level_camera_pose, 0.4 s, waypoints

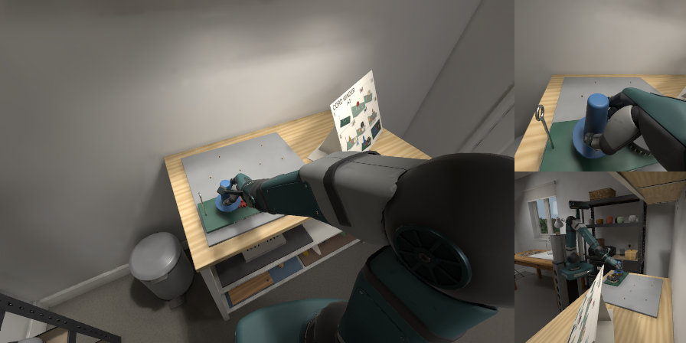R -92 546 429, -54 84 6, 12 1 99, 31, tips 19 24 124, 24 71 125, 5 70 125. Base. Camera 630, 0 71 71, 100 0 0
R477636357446584506512501599031t500500500i500500500m500500500 B500500500

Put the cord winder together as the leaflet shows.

R477636357446584504512502599018t499504499i500498500m500499499
